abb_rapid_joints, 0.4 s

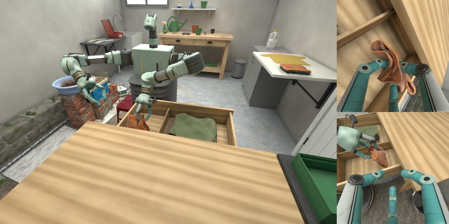R joints 92 56 -83 105 -83 61 -103, 539 -145 935, 26 72 -64, 71 -60 -38, 44, tips 0 -30 147, 26 15 147, -26 15 147. L joints 108 21 -118 128 -159 91 87, 513 64 828, 66 -4 -75, 75 -5 66, 19, tips 0 15 145, 16 -8 146, -17 -8 146. Torso joints 210. Base. Camera 1144 382 1358, -80 -19 -57, -24 97 1
T_ROB_R: MoveAbsJ [91.9,55.8,-82.6,104.7,-83.0,60.6,-102.9], vmax, fine, tool0;
T_ROB_R: g_MoveTo 43.6;
T_ROB_R: Set_thumb [0.0,-29.7,146.6];
T_ROB_R: Set_index [25.8,14.8,146.8];
T_ROB_R: Set_middle [-25.9,14.9,146.9];
T_ROB_L: MoveAbsJ [107.8,21.4,-117.5,128.3,-158.8,90.8,87.2], vmax, fine, tool0;
T_ROB_L: g_MoveTo 19.0;
T_ROB_L: Set_thumb [0.0,15.5,144.8];
T_ROB_L: Set_index [16.2,-8.2,146.1];
T_ROB_L: Set_middle [-17.1,-7.9,145.6];
Set_torso [209.8];
Set_base [0.0,0.0,0.0];

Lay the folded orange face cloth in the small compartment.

T_ROB_R: g_MoveTo 43.7;
T_ROB_R: Set_thumb [0.0,-29.8,146.6];
T_ROB_R: Set_index [26.2,14.6,147.0];
T_ROB_R: Set_middle [-26.0,14.8,146.9];
T_ROB_L: MoveAbsJ [104.5,20.9,-119.1,127.4,-162.5,90.8,88.3], vmax, fine, tool0;
T_ROB_L: g_MoveTo 4.5;
T_ROB_L: Set_thumb [0.0,11.5,143.0];
T_ROB_L: Set_index [6.6,-3.6,141.8];
T_ROB_L: Set_middle [-8.0,-4.2,141.6];
